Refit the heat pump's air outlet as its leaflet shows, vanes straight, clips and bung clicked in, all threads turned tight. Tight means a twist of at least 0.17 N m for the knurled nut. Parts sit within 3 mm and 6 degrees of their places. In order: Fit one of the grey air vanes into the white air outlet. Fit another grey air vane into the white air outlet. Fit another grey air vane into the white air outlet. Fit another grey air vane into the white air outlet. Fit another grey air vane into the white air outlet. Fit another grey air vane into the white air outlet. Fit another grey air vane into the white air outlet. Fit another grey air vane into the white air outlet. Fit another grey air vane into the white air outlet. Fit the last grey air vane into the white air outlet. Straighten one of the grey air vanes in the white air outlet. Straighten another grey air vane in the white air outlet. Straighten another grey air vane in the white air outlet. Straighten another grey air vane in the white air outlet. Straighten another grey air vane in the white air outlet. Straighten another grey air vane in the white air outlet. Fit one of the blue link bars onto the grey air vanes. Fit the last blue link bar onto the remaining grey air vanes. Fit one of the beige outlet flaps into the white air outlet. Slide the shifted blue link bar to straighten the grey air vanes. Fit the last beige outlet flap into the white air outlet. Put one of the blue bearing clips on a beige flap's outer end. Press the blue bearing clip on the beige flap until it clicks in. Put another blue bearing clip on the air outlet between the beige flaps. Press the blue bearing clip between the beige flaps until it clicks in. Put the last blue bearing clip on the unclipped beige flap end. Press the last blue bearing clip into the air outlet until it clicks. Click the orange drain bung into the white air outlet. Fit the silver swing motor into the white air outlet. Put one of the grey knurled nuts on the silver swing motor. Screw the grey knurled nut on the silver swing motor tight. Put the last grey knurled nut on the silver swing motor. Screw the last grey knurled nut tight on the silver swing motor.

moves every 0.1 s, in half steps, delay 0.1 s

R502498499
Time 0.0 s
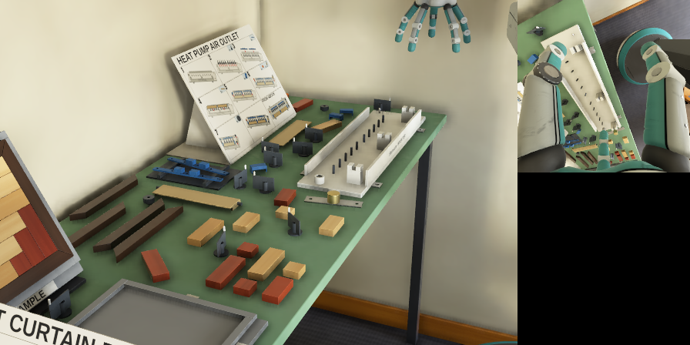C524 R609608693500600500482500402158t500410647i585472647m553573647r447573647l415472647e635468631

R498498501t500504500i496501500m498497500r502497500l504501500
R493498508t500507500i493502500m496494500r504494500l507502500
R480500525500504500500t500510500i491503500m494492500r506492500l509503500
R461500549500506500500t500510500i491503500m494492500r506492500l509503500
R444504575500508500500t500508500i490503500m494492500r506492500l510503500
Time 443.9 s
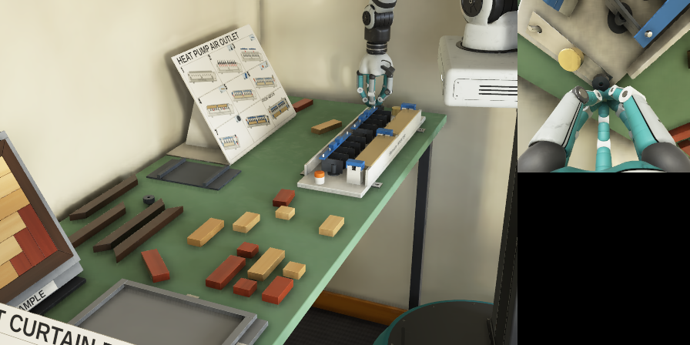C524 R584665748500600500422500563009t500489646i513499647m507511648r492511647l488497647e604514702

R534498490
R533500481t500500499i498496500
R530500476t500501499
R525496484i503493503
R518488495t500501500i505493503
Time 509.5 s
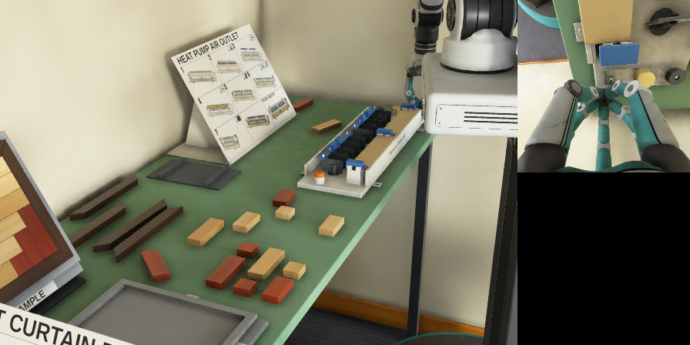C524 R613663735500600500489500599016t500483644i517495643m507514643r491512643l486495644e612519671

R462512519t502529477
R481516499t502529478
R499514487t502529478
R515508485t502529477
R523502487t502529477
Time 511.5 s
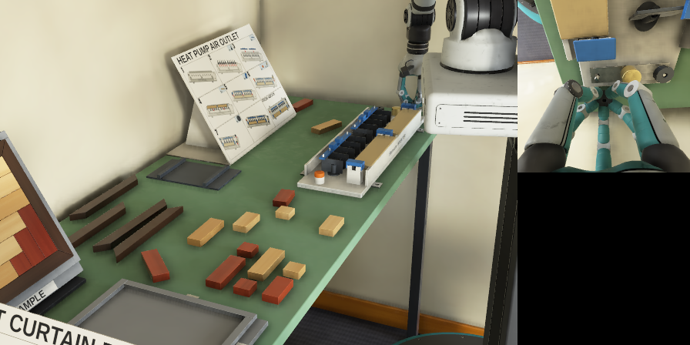C524 R608664738501600500489500599016t500483644i517495643m507514643r491512643l485495644e609523673

R499514487t502529477l528513477
R515508485t502529478
R523504487t502529478
R525498488t502529478
R525498484t502529478l528512477
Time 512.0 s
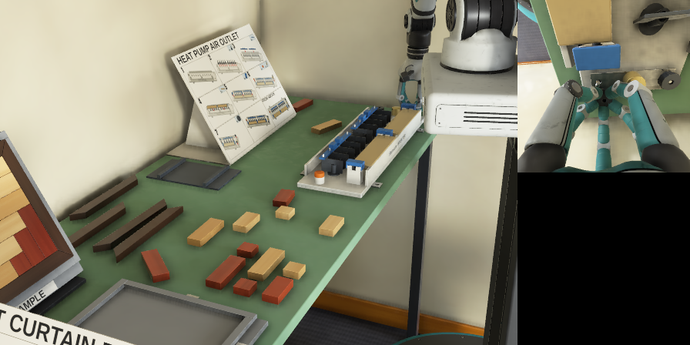C524 R611666736500600500489500599016t500483644i517495643m507514643r491512643l485495644e611523673

R522498478t502529478
R518498474t502529478
R511498471t502529478
R506498469t502529477
R506492478t502529478
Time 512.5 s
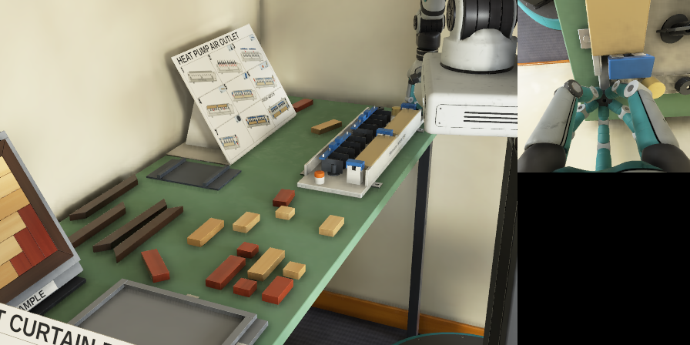C524 R615666729500600501489499599016t500483644i517495643m507514643r491512643l485495644e613520671

R510484490t502529477
R505482509t502529477i461514458
R492482530t502529478
R475488541t502528478
R465494540t502528478
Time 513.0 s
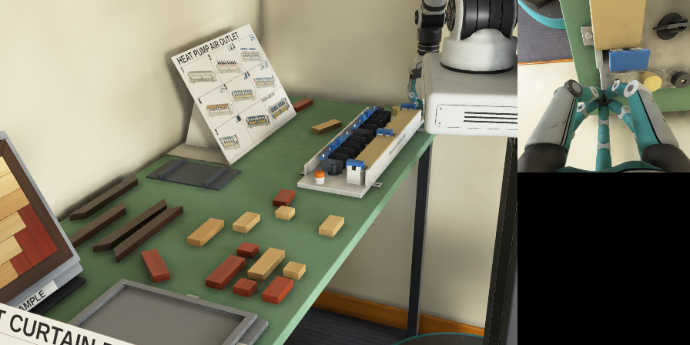C524 R614663733500600500489500599016t500483644i517494643m507514643r491512643l485495644e612519671

R474498524t502529478
Rt502529478
Rt502528478
R502498499t502528478
R498500501t502529478
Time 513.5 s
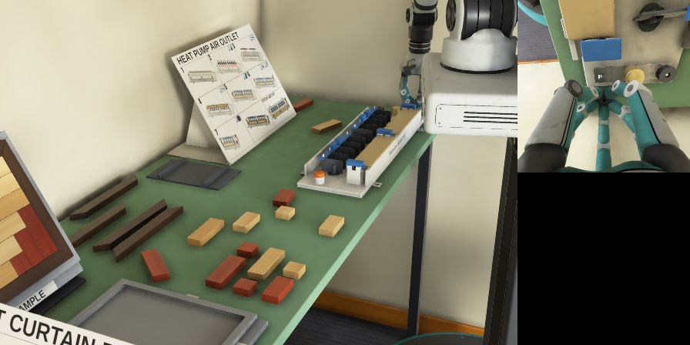C524 R611663737500600500489500599016t500483644i517494643m507514643r491512643l485495644e611521672

R483506507t502529478
R471512509t502528478
R479516500t502528478
R499514487t502529478
R514508483t502529478
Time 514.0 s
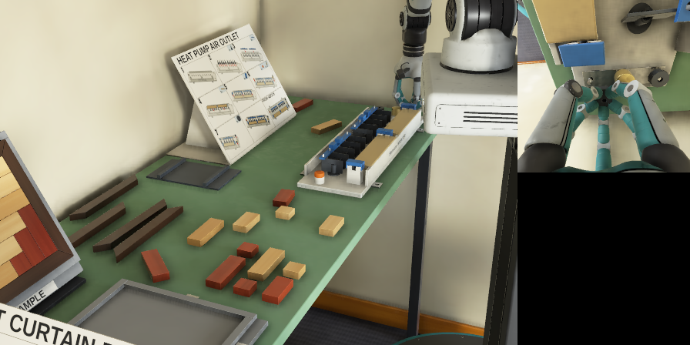C524 R607666737501600500489500599016t500483644i516494643m507514643r491512643l485495644e609523674

R523504487t502528478i461515459
R526498490t502528478
R525498484t502529478
R521498479t502529478l529512476
R516498475t502528478
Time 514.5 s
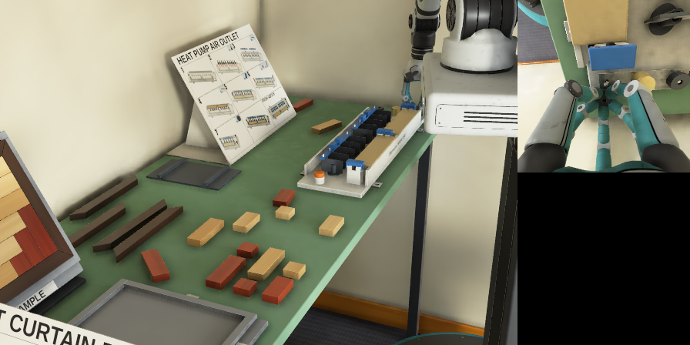C524 R613667734500600501489499599016t500483644i517495643m507514643r491512643l485495644e612522673

R511498471t502529478
R507498468t502529477
R508492477t502529478
R509484488t502528478
R502478499t502529478
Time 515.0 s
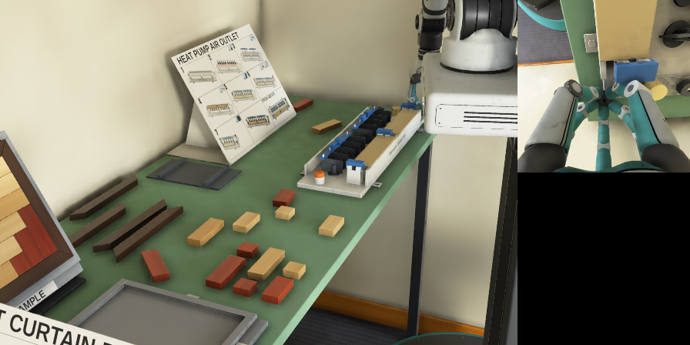C524 R616665728500600501490499599016t500483644i517495643m507514643r491512643l485495644e613519671

R490472510t502529478
R476474514t502529478
R467480511500498500500t502528478
R471490509498484501500t502528478
R481500511500474500500t502529478
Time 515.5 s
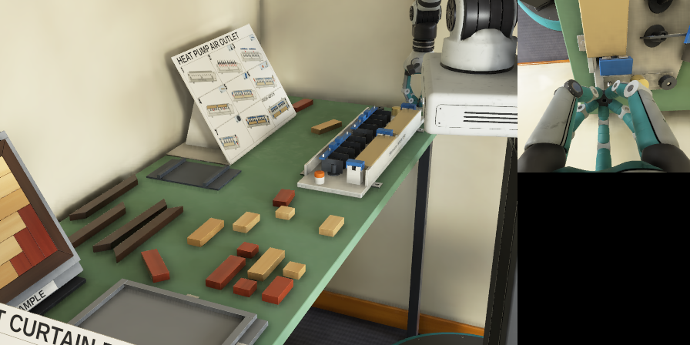C524 R611660731500600500485500599016t500483644i517494643m507514643r491512643l485495644e611516669

R490502506500480500500t502529478
Rt502529478
R501498497t502528478
Rt502528478r514472476
Rt502529478
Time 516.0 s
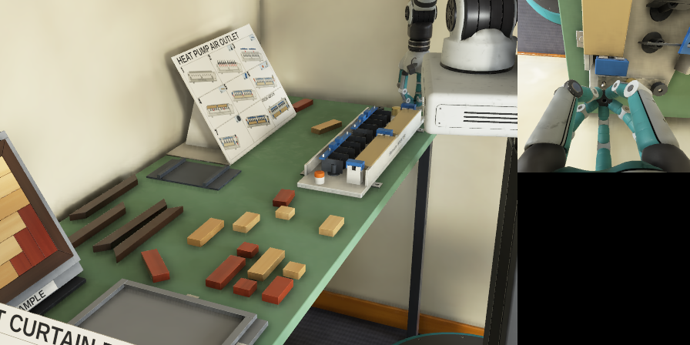C524 R609660732500600500476500597016t500483644i517494643m507514643r491512643l485495644e610517669

Rt502529478
Rt500496500i488504497m503496496r496504499l495499499
Rt500494500i488504496m505507500r495507500l492497500
Rt500494499m505507499r494507499l492497499
Rt500497499i490504495m504507499r495507499l492497499
Rt500502500i493503497m503505500r496507498l493497498
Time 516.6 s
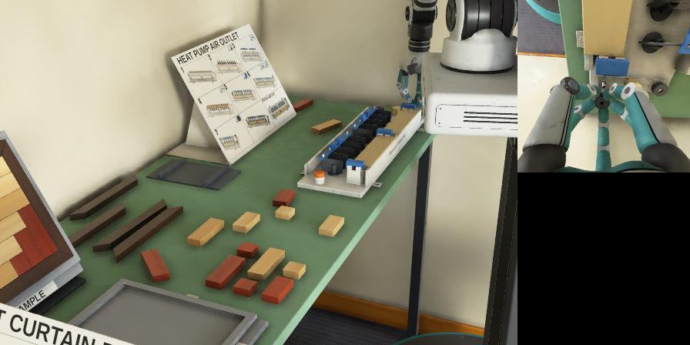C524 R609660732500600500476500597030t500477643i509496642m511519642r485520643l477492644e610517669

Ri494502498m501501501r497507498l496498499
Rt500503500i494502497m499499501r500503498l502500500
hold
Rt500500501m499498501r504493502l506502502
Rt500499502m500498502r504492502l505502502
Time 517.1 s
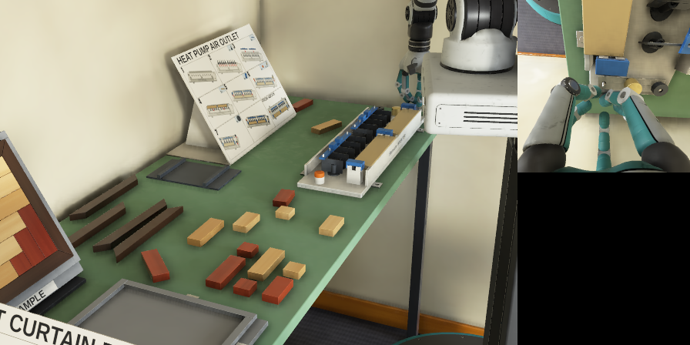C524 R609660732500600500476500597034t500480643i502499639m512521643r483526641l474491643e610517669

Rt500498503m501498503r504492502l504502502
Rr503495502l502501502
Rt500499501r501498502
R499498498500498500500m500499501r500500503
R500498500491486505500
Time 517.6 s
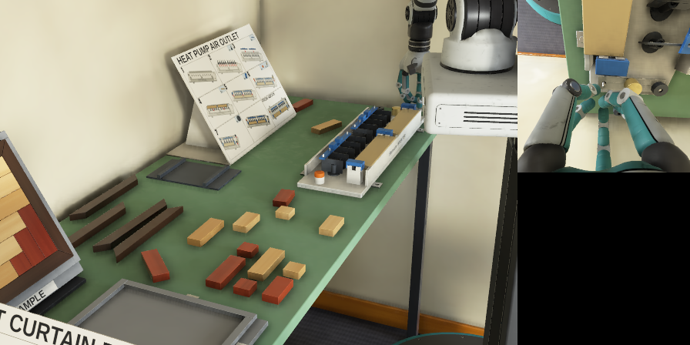C524 R609660732500600500476500597028t500478646i501499638m513519646r487518645l479493646e610517669

R500498500484470509500
R502500499487450510500
R499500498498434508500
R498502497502428508500
R497504495504428507500
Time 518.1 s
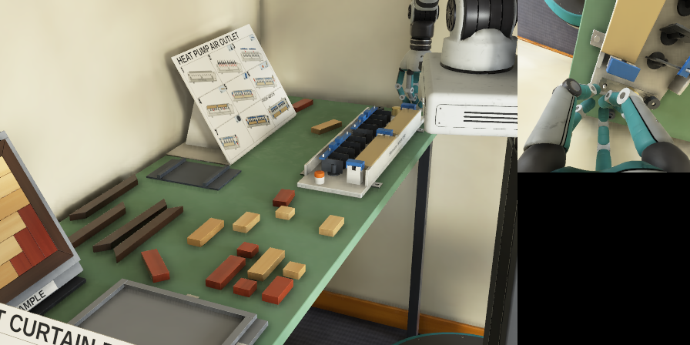C524 R609661732496600492438504579029t500478646i501499638m513519647r487518647l479493647e611520672

R498508492503436505500
R497512490502448503500
R497516490502462503500
R496516493501476502500
R499516494501488502500
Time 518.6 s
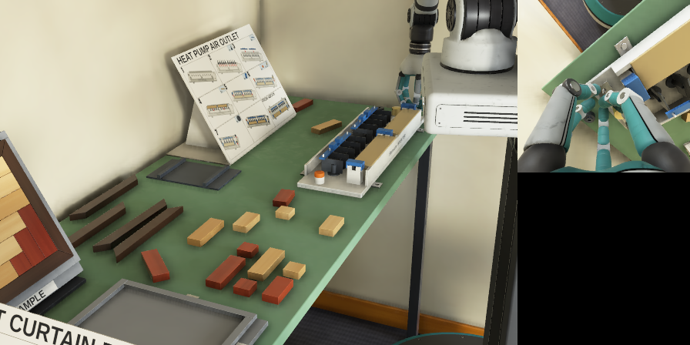C524 R609664730496600492409499541029t500478646i501499638m513519647r487518647l479493647e611522673

R498514497
R500508496
R499504498i499501499
Ri497501498
Ri495502498
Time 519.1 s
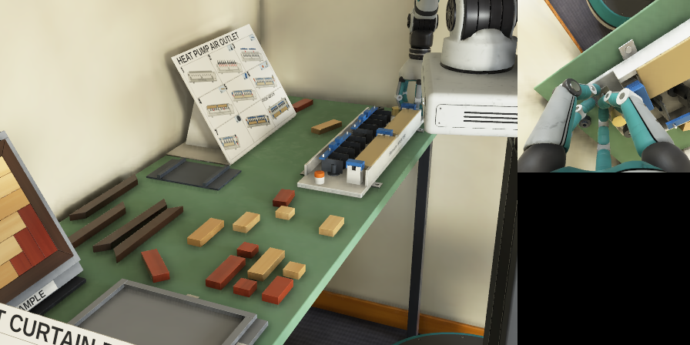C524 R608667730495600491407499538029t500478646i500499637m513519647r487518647l479493647e611523674

Ri494502497
hold
Rt500507500i497501498m495493500r505493500l508503500
Rt500520494m492488494r509488494l514505494
Rt500523490m490485490r511485490l517506490
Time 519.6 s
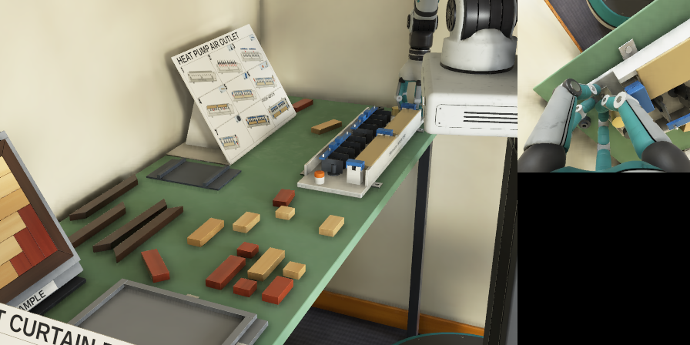C524 R608667730495600492407499538026t500480646i493502634m512518647r487517647l480493647e611523674

Rt500524486m490485489r511486489l517506489
R499498498t500524484m490487488r509485489l516506489
Rt500523484m490488489r509485488l516506488
Rt500523483l516504488
hold
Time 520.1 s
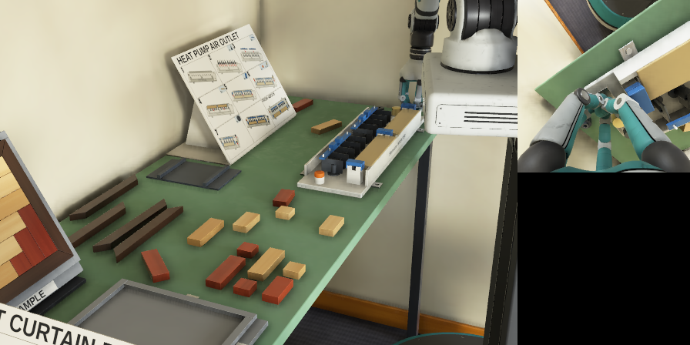C524 R609666730495600492407499538000t500497642i490505630m506505640r495511643l489498643e611523673

Rt500518486
Rt500516487m490488489
Rl516504488
Rt500516487
hold
R497504499500502500500
R497504499499514498500
R497504499498530497500
R496504497500546496500
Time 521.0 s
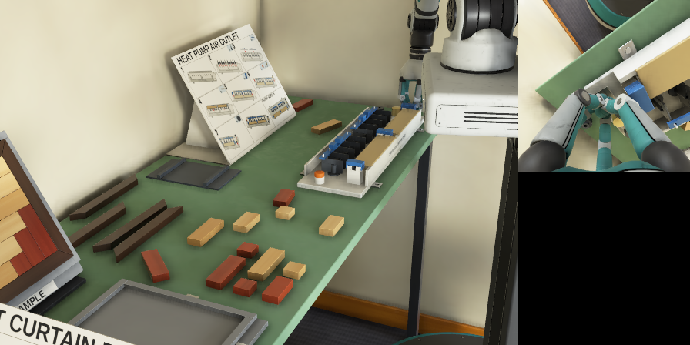C524 R609666730496600491410500544000t500497642i490505630m506505640r495511643l489498643e611523674

R496504497499558494500
R497504499497564495500
R497504499497566495500
R497504499497562495500
R496504497498554497500
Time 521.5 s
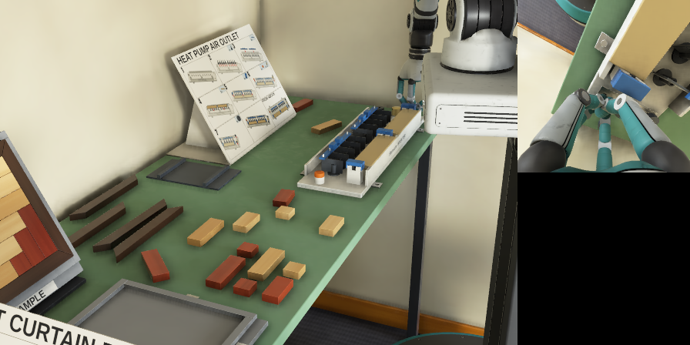C524 R609666730496600492441505581000t500497642i490505630m506505640r495511643l489498643e611523674

R496504497498544497500
R498504497499534498500
R498504497499522498500
hold
R499504498500504500500
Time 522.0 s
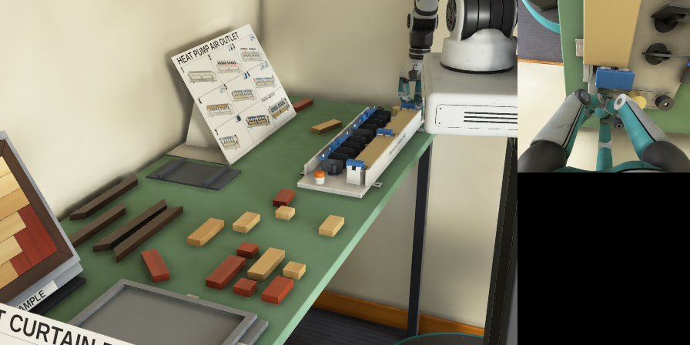C524 R609666730496600491475507596000t500497642i490505630m506505640r495511643l489498643e611523673

hold
hold
R498504497501484502500
R498504497501472502500
R499504498501480502500
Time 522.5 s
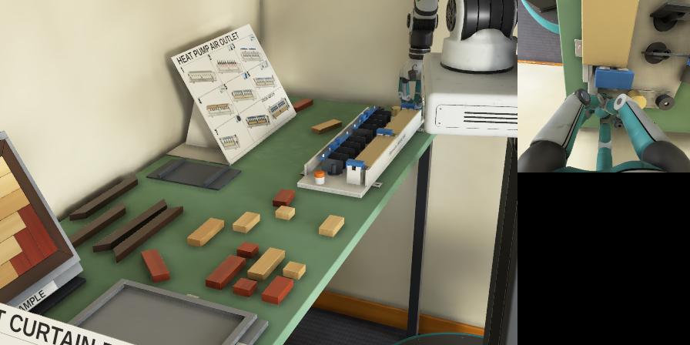C524 R609666730496600492468507595000t500497642i490505629m506505640r495511643l489498643e611523673

hold
R499504498500498500500
hold
Rt500501497m502505505r495502502l498498502
Rt500482504m507513506r491507504l490495504
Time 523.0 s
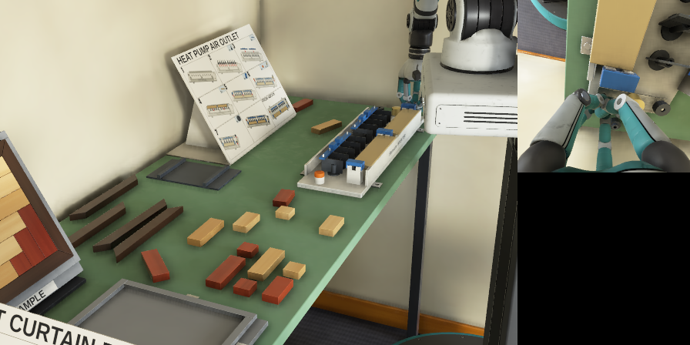C524 R608666730496600491462507592000t500497642i490505630m506505640r495511643l489498643e611523674

Rt500481505
Rt500480505r495505502
Rt500488503m505506502
Rt500497501m507510504
Rt500502500m509512505
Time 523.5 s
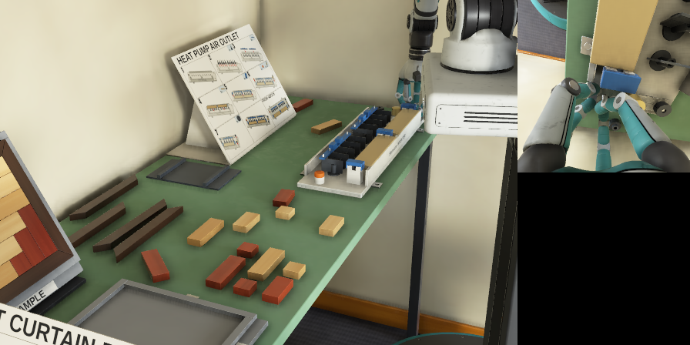C524 R609667730496600491462506592028t500474647i492502633m511515645r487518647l479493646e611523674

Rt500504499m511514505
Rm512514505
Rm512513505
Rm511511504
Rm510509504
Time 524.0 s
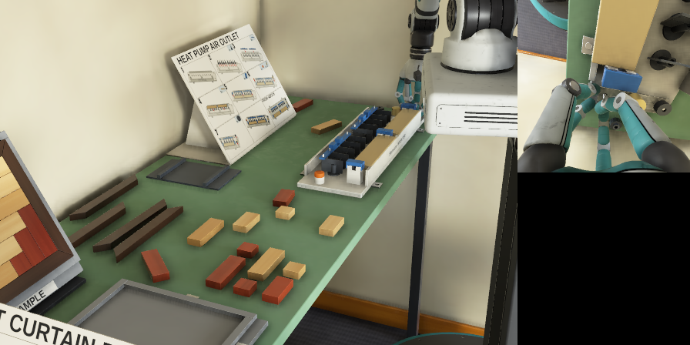C524 R609666730495600492463506593030t500477647i492502633m514520648r487518647l479493647e611523673

Rm509506503
R495502498499498498500m507504503
R495500498500488500500m506503502
R495500498501474502500m505501501
R495498498502450503500m506500500
R495498496503428505500m507499500
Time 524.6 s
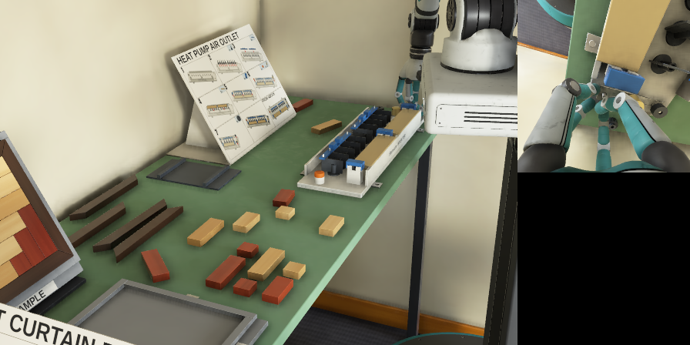C524 R609666730495600492451504587029t500477647i492502633m513518647r487518647l479493647e611523673

R498500497503420505500m505501500
R499502498503426505500m499500499
R499502498502444503500m495500499
R499502498502464503500
R499500498501482502500
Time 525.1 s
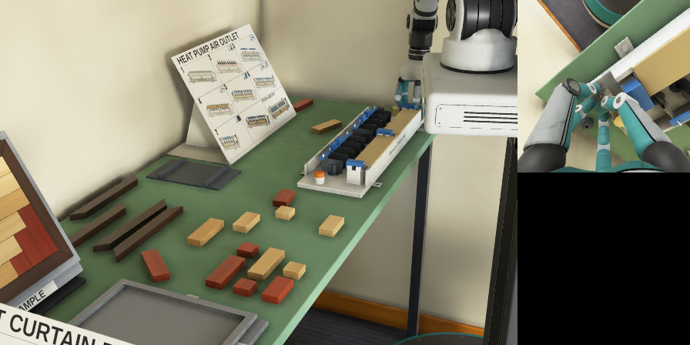C524 R608667730496600492408499540030t500477647i492502633m515518646r487518647l479493647e611523674

Rm498500500
hold
hold
Rt500516498m495493500r505493500l510503499
Rt500522491m490485490r511485490l517506490
Rt500524489m490485490r511485490l517506490
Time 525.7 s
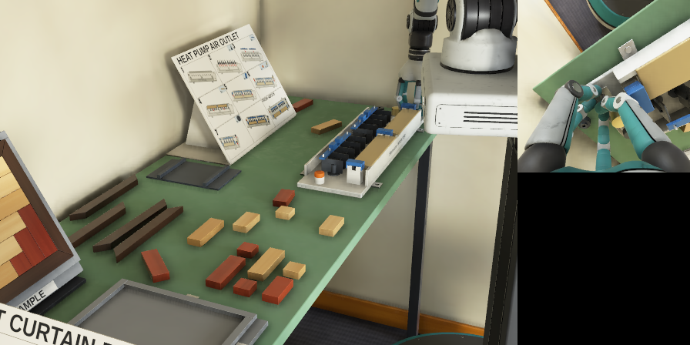C524 R608667730496600491407499538011t500490645i492502633m509512645r491513646l485495645e611523674

Rt500525484m490486489r510486489l517506489
Rt500523485m491489491r509486489l516506489
Rm491489491r509485489l516505489
Rm490489490r508485488l516505488
hold
Rr508485488
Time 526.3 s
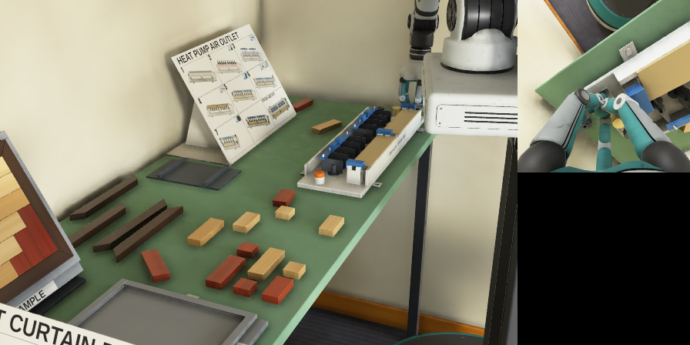C524 R609667729496600491407499538000t500496642i490505630m505505640r495510643l489497643e611523674

Rm490489490
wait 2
R497502502499516498500
R498502501499532498500
R497504499500548496500
R497504499499560494500
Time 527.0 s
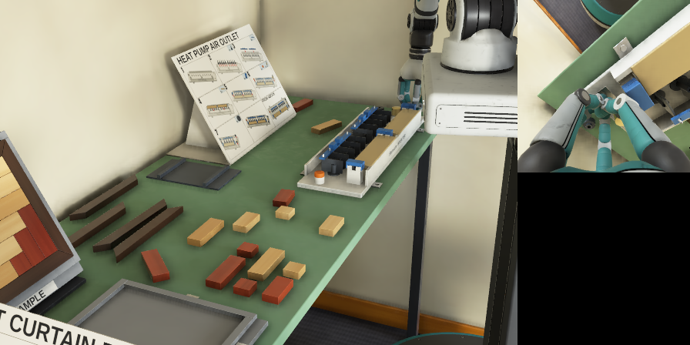C524 R609666729496600492417501556000t500497642i490505629m505505640r495511643l489498642e611523674

R497502499497566495500
R497504499497566495500
R497504499497560495500
R497504499500554496500
R497504499500544496500
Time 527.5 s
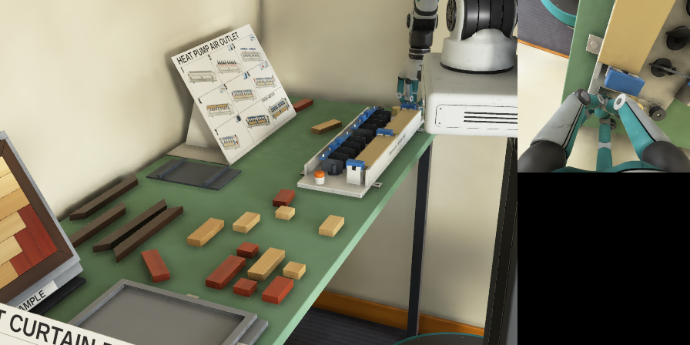C524 R609666730496600492460506591000t500497642i490505629m505505640r495511643l489498642e611523673

R497504499499532498500
R497504499499520498500
hold
R499504498500504500500
hold
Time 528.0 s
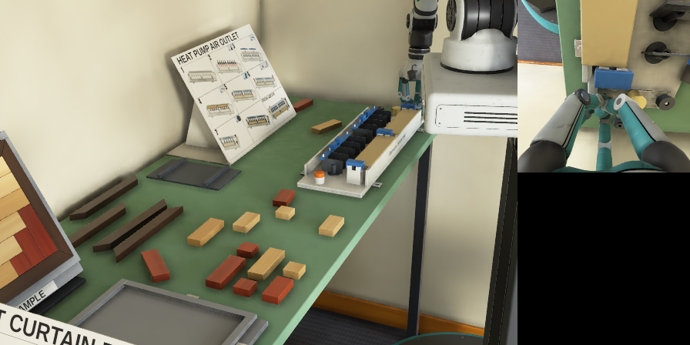C524 R609666730496600492475507597000t500497642i490505629m505505640r495511643l489498642e611523673

hold
R499504498501484502500
R499504498501472502500
R499504498501478502500
hold
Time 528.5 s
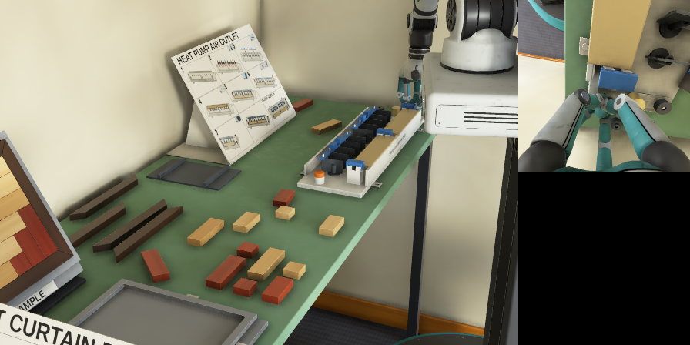C524 R608666730496600491463507593000t500497642i490505629m505505640r495511643l489498642e611523674

hold
Rt500505494m501503504r496502503l498498503
Rt500486503m508513507r492508504l490495504
Rt500483504
Rt500480505
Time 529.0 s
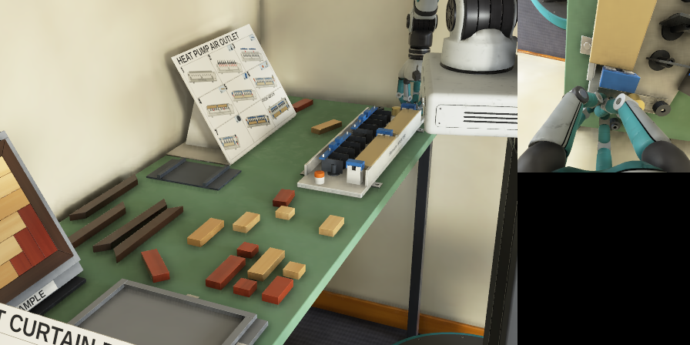C524 R608667730496600491462507592017t500487644i492503632m510513645r489516646l482494646e611523674

Rt500482504m504507502
Rt500494501m506510503
Rt500501500m509513504
Rt500505499m510514505
Rm511514505
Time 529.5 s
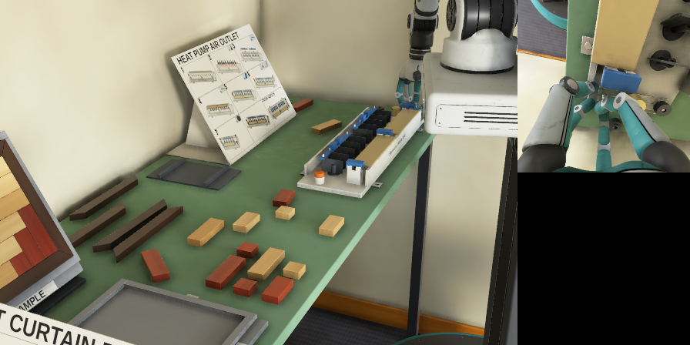C524 R609667730496600492462506592030t500476647i492502633m513519646r487519647l479493646e611523674

Rt500502500m511512505
R495502498m511510504
Rm510507504
R495502498499498498500m509505504
R495500498500488500500m509502503
R495500498501474502500m508501502
